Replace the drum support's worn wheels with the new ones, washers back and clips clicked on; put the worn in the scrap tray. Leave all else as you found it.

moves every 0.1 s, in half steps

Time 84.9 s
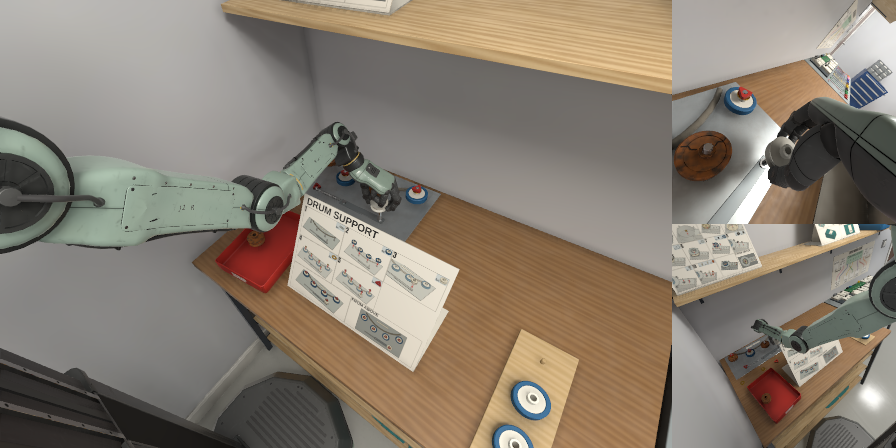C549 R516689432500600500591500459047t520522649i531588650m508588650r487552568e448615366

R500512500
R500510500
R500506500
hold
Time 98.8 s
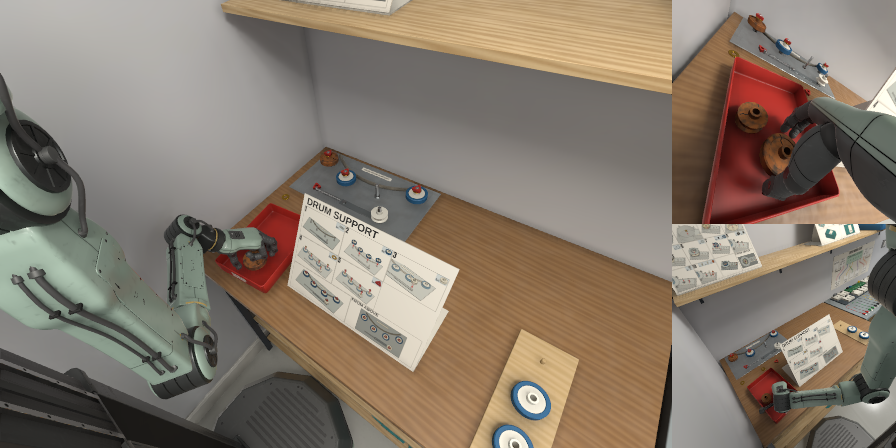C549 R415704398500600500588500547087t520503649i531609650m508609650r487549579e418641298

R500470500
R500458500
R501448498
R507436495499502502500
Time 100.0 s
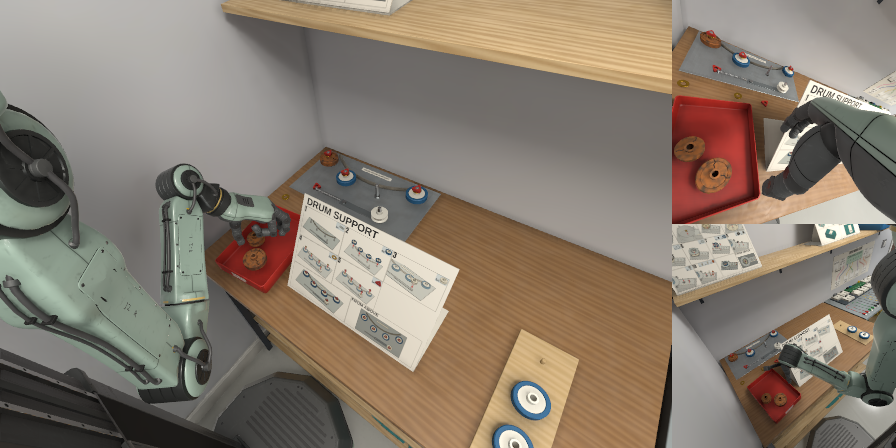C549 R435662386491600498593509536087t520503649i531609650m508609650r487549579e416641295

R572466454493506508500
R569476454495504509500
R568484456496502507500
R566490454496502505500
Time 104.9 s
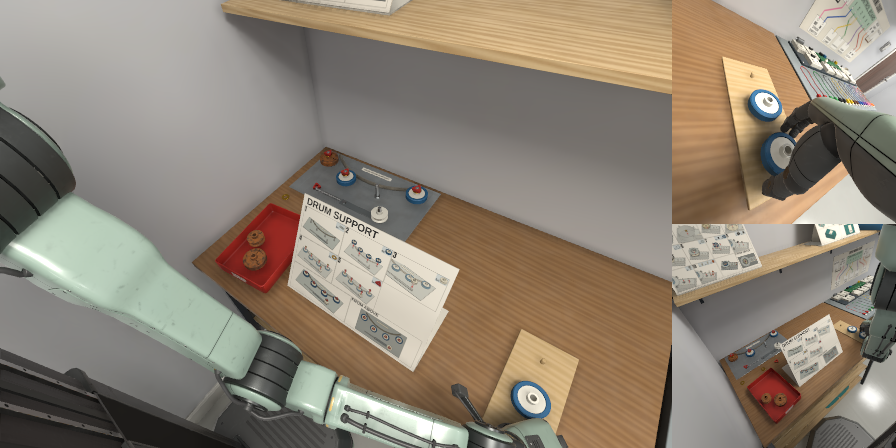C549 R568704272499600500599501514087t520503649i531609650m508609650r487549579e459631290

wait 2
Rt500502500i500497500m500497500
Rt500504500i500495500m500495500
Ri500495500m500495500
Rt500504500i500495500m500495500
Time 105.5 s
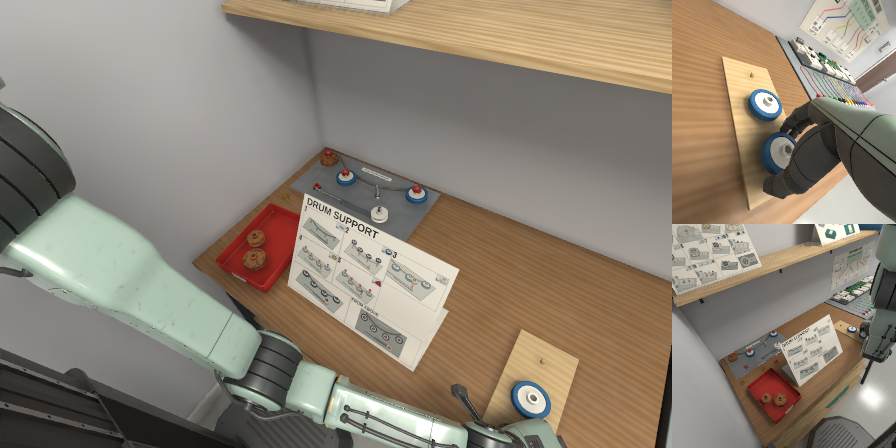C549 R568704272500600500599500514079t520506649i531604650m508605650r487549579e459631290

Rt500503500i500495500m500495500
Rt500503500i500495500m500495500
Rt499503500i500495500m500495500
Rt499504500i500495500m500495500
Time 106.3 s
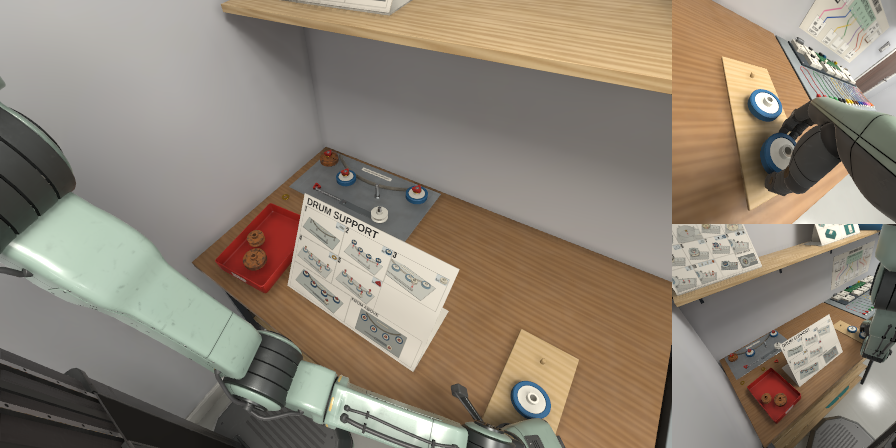C549 R568704272500600500599500514068t519511649i531598650m508599650r487549578e459631290

R500492500t501514499m500491499
R500478500t501516499i499491500m500491499r500500497
R500468500m500491499r500500497
R499462502r500500497
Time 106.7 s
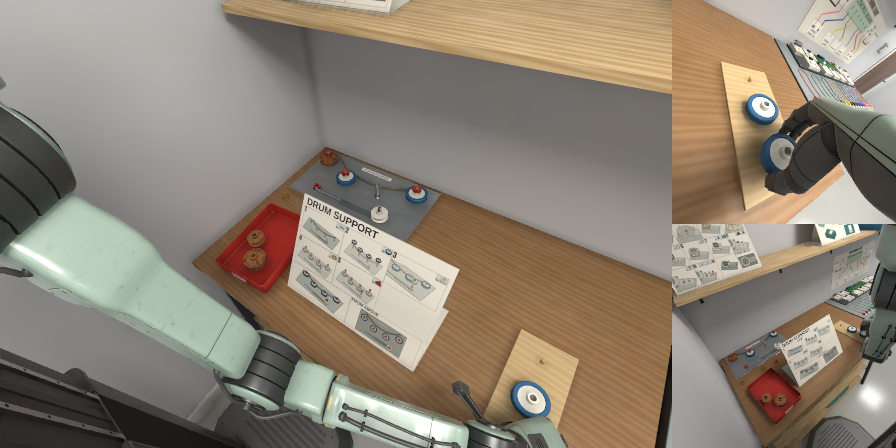C549 R568699272500600500599500514067t519511649i531597650m508597650r487549574e458631291

R500460500i499492499r500501497
R500460500r500501497
R504460511500498500500
R508458531500496500500r500501497
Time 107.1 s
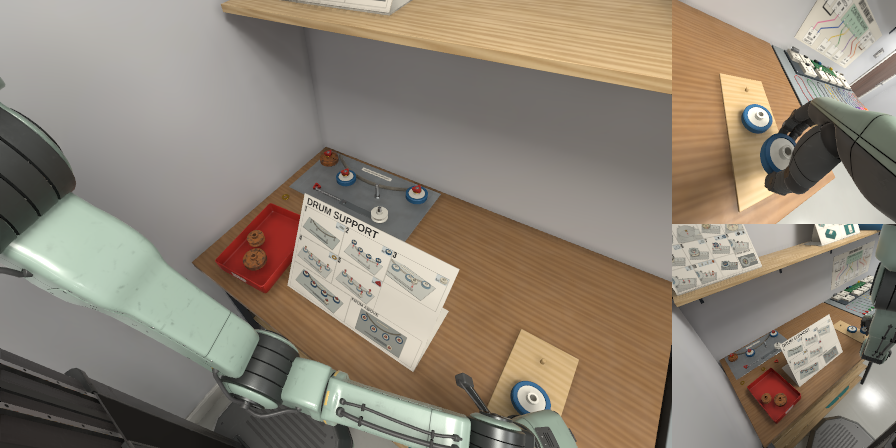C549 R568691273500600500599500514066t519511649i531596650m508597650r487550570e457631291

R511460555499494502500
R514464578500490503500
R515468593500488503500r500501499
R514474597500488503500
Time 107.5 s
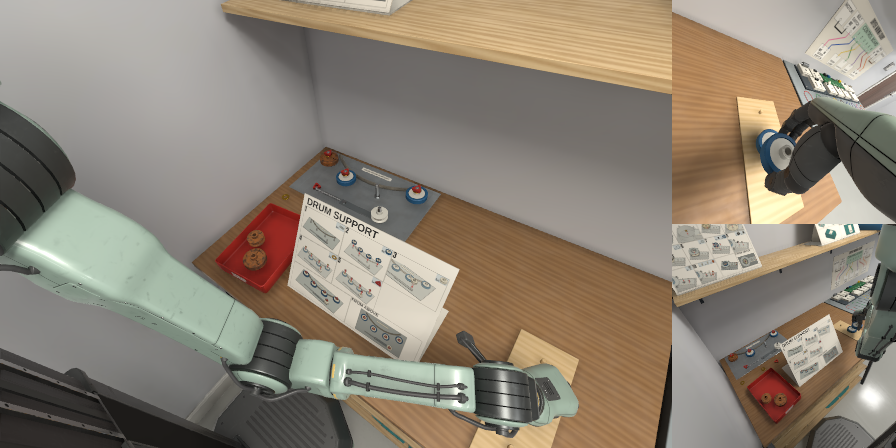C549 R571683292499600499598502522066t519511649i531596650m508597650r487551568e459631296

R515478598502488501500
R512480598502488501500
R511480600500488500500
R508482600500488500500
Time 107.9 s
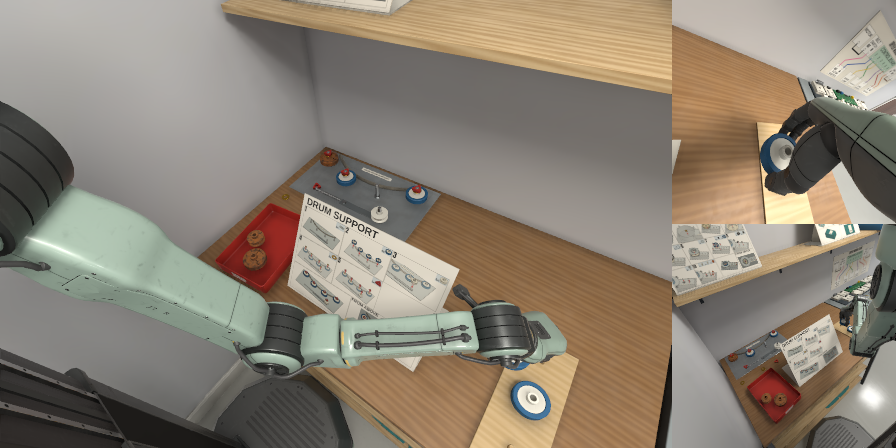C549 R574678314498600499595502531066t519511649i531596650m508597650r487551568e462630303

R505484600502488501500
R502486600502488501500
R498488599500488500500
R492490600500488500500
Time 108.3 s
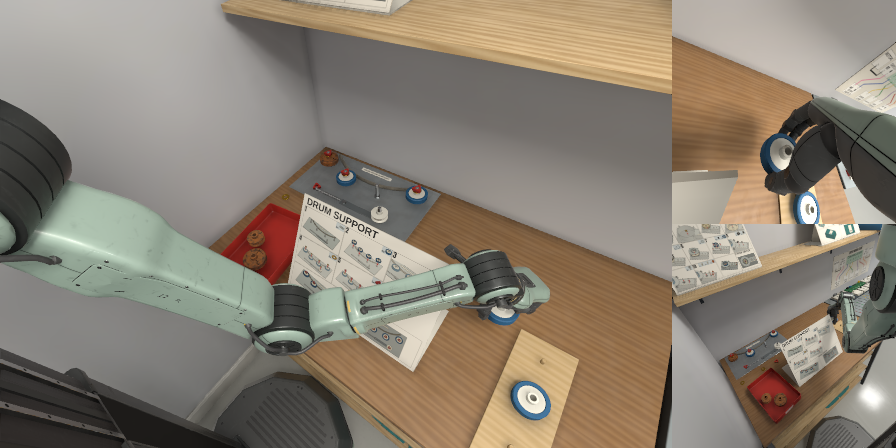C549 R575676333497600498592503538066t519511649i531596650m508597650r487551568e465629310

R488490601502488501500
R484490600502490501500
R481492598500490500500
R475494598501488498500
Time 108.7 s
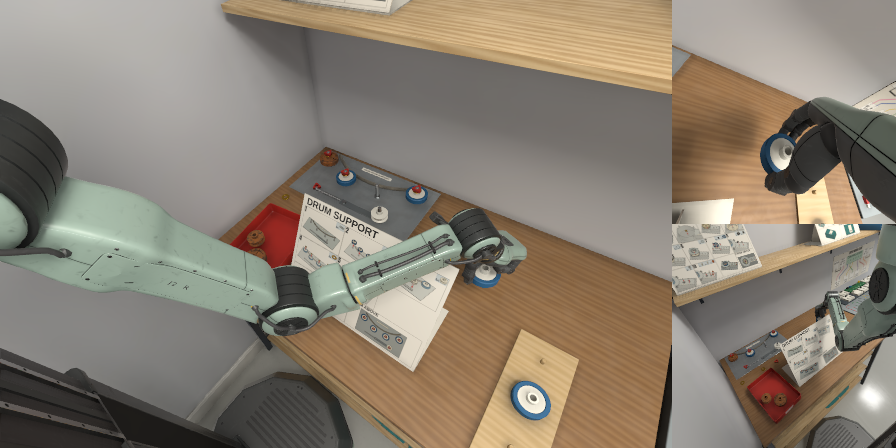C549 R571674358497600498588504547066t519511649i531596650m508597650r487551568e466627318

R471496597501488498500
R467496596503490500500
R465498594503490500500
R462500595501490498500
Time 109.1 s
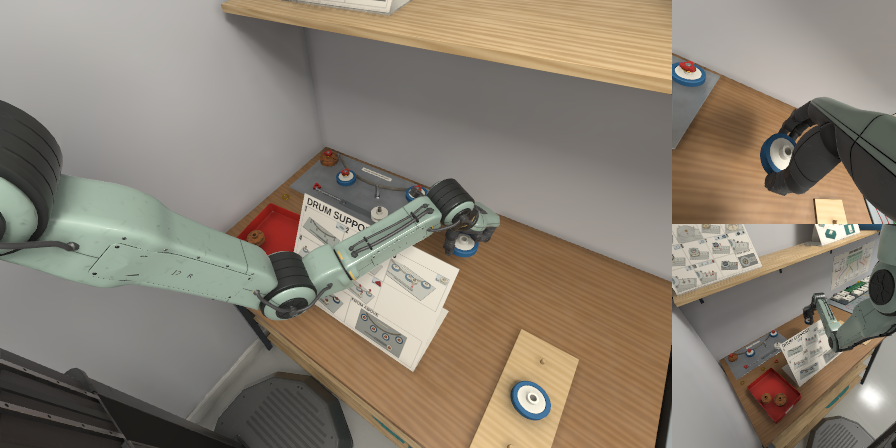C549 R563674380498600498584503554066t519511649i531596650m508597650r487551568e464627325

R459500592500490500500
R458500591500492500500
R456502589501492498500
R452502591503490500500
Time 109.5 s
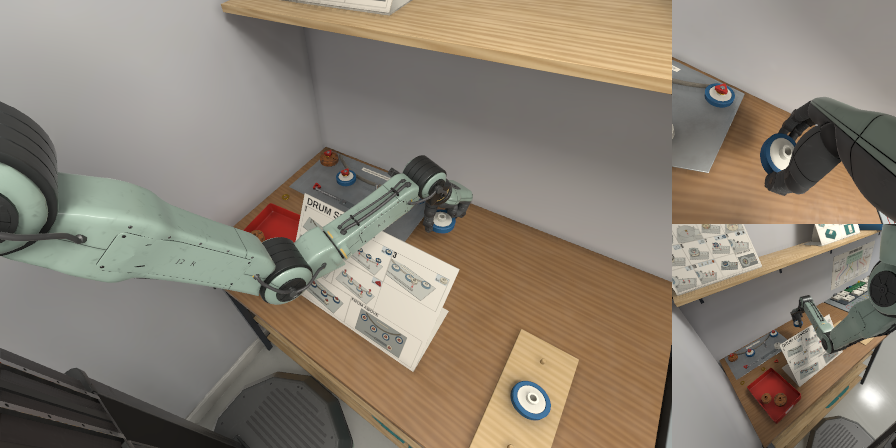C549 R554674400498600498580503560066t519511649i531596650m508597650r487551568e461626333

R449502588503490500500
R451504587501492498500
R449506586501492498500
R448506587503492500500
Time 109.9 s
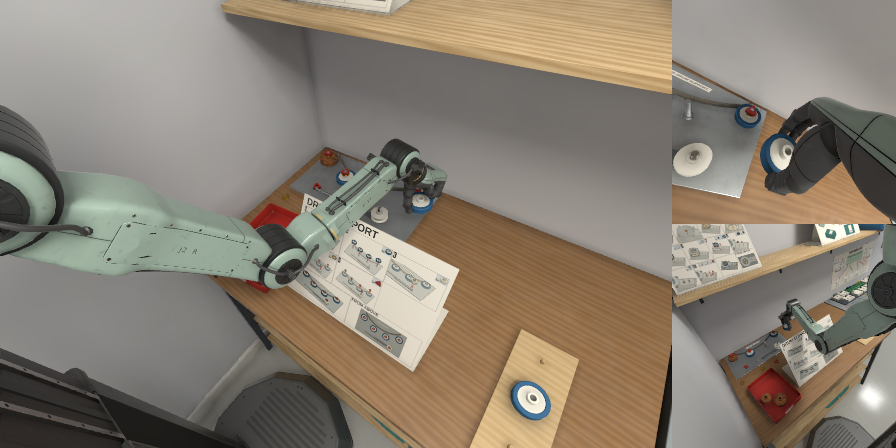C549 R544675417499600498577502564066t519511649i531596650m508597650r487551568e458625340

R446508586503492500500
R446506586501492498500
R445506584500492500500
R445508584501492498500
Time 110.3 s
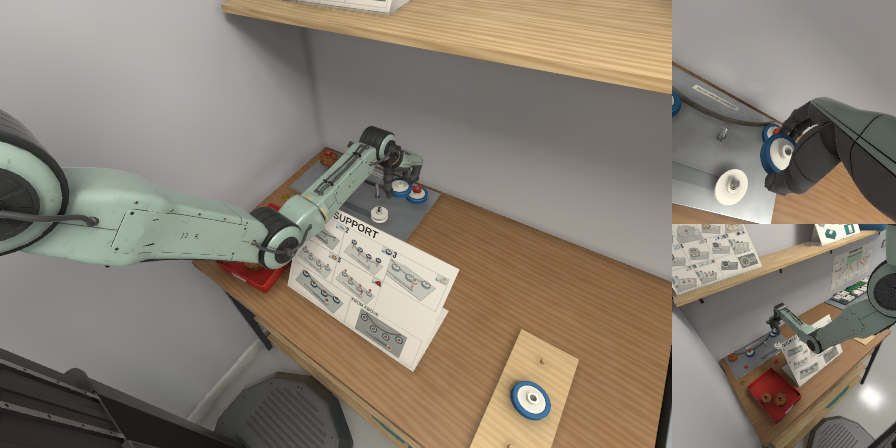C549 R532677436499600499573502569066t519511649i531596650m508597650r487551568e456622349

R446510583503492500500
R444516582503492500500
R451520574501492498500
R459526559501494498500
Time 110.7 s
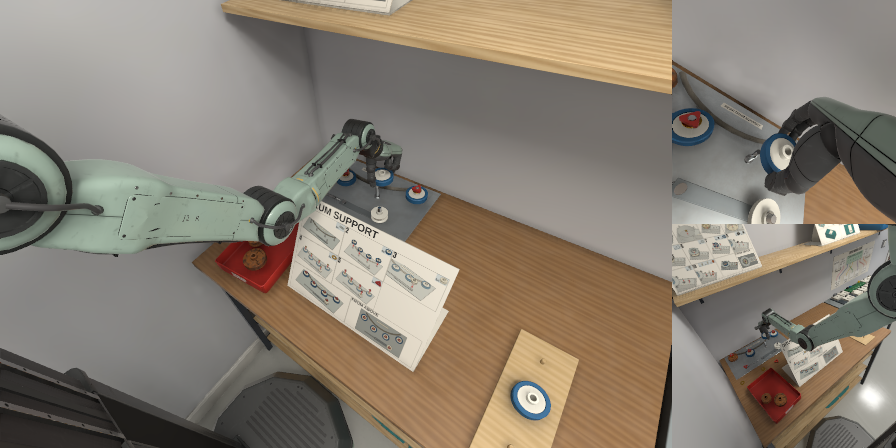C549 R520681455500600499568501573066t519511649i531596650m508597650r487551568e454617359

R473530540503496500500
R487530518
R497522503
R501510498
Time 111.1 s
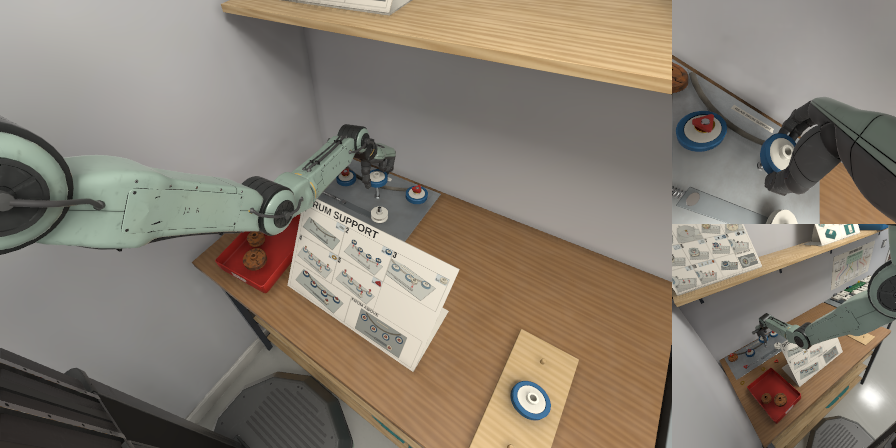C549 R516687460500600500567500574066t519511649i531596650m508597650r487551568e454614363

R501500498500500500500
hold
hold
R498502499
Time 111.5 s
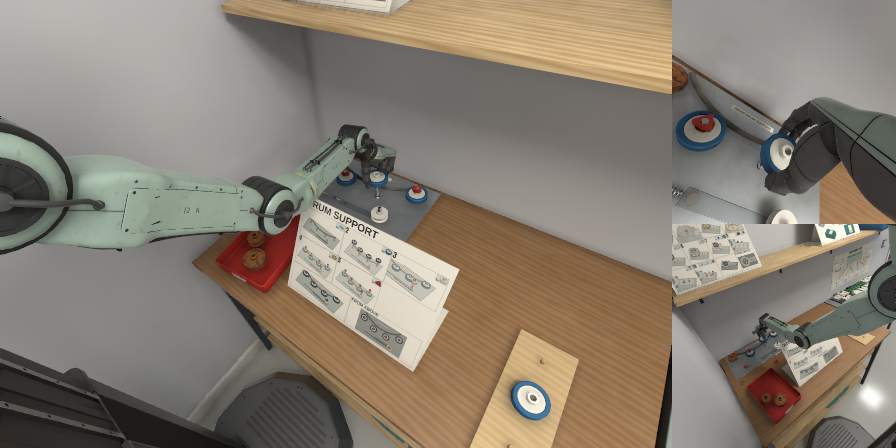C549 R516687460500600500567500574066t519511649i531596650m508597650r487551568e454614363

R497504500
R497508500
R499510502
R500510500
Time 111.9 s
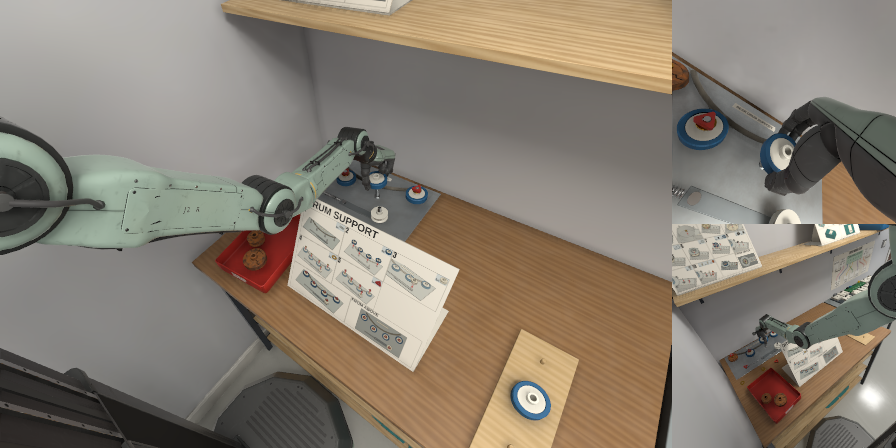C549 R516689460500600500567500574066t519511649i531596650m508597650r487551568e454614364

R500510500
R501512498
R498512499
R498506499
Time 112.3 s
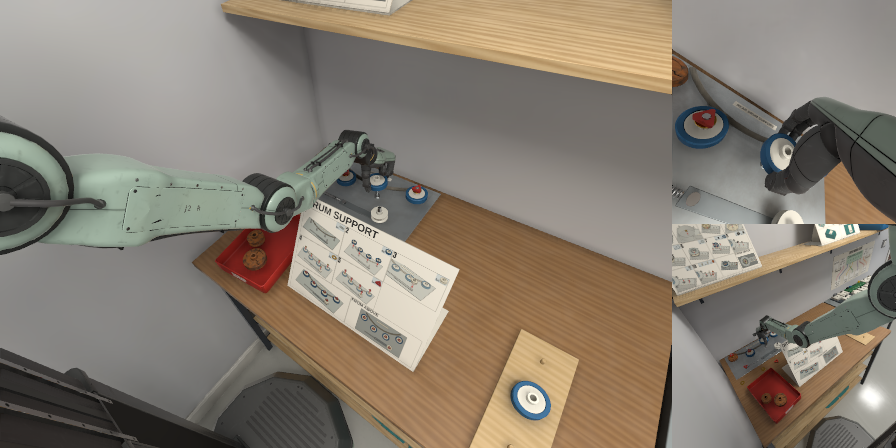C549 R516691460500600500567500574066t519511649i531597650m508597650r487551568e454613364

hold
R498500499
hold
R498502499
R498512499
R498524499
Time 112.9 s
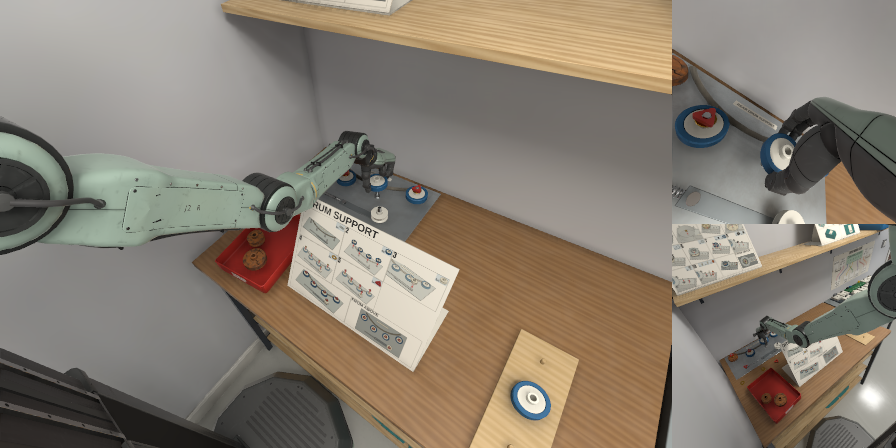C549 R516692460500600500567500574066t519511649i531597650m508598650r487551568e454613365

R498534499
R500540500
R500536500
R498526499
